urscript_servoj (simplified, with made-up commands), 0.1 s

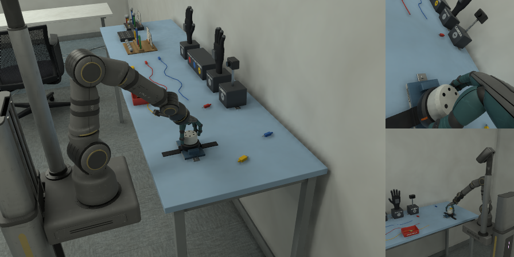R joints -22 1 -5 132 38 13 -49, 420 149 56, 0 -1 -100, 86 51 -1, 70, tips 13 -2 105, 18 80 105, 3 81 105. Torso joints 513. Base. Camera 96 -962 795, 25 82 -52, 95 -31 -4
servoj([-0.3883, 0.0239, -0.0943, 2.3077, 0.6657, 0.2343, -0.8493])
rq_move(34)
set_thumb([0.013, -0.002, 0.105])
set_index([0.018, 0.080, 0.105])
set_middle([0.003, 0.081, 0.105])
set_torso([0.513])
set_base([0.000, 0.000, 0.0000])

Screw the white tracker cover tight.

servoj([-0.2932, 0.0898, -0.0984, 2.2282, 0.9554, 0.4829, -1.4514])
set_base([0.000, 0.000, -0.0001])
